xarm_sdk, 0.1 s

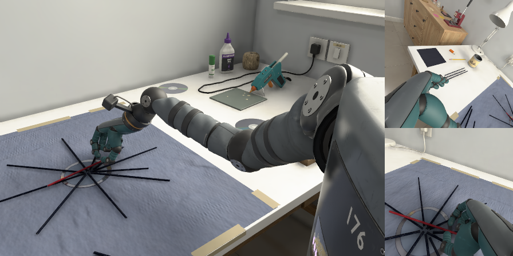R 516 -500 768, 28 34 -90, 77 -63 0, 5, tips 18 31 108, 18 59 108, 6 44 69, -9 41 62, -21 40 56. L 463 56 944, 22 -83 -51, -90 -38 23, 96, tips 15 12 123, 21 -106 124, 4 -106 125, -13 -107 122, -28 -104 102. Camera 205 197 1240, 10 -88 -46, -99 -12 1
right.set_servo_cartesian([515.7, -500.1, 768.3, 180.0, -25.8, 50.8])
right.set_gripper_position(48)
right.move_thumb(17.9, 31.3, 107.7)
right.move_index(18.5, 59.4, 108.4)
right.move_middle(6.3, 43.9, 69.0)
right.move_ring(-9.5, 40.8, 62.2)
right.move_little(-21.2, 39.9, 56.3)
left.set_servo_cartesian([463.3, 55.7, 944.2, 156.1, -55.9, -46.9])
left.set_gripper_position(850)
left.move_thumb(15.0, 12.0, 123.1)
left.move_index(21.1, -105.6, 124.2)
left.move_middle(4.0, -106.2, 125.3)
left.move_ring(-12.6, -106.9, 121.5)
left.move_little(-28.2, -104.4, 102.2)

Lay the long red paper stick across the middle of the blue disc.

right.set_gripper_position(47)
right.move_thumb(18.1, 31.9, 105.9)
right.move_index(18.1, 61.5, 108.4)
right.move_middle(6.3, 43.2, 72.6)
right.move_ring(-9.5, 40.0, 64.9)
right.move_little(-21.0, 39.2, 58.2)
left.set_servo_cartesian([463.3, 55.6, 944.1, 156.1, -56.0, -46.9])
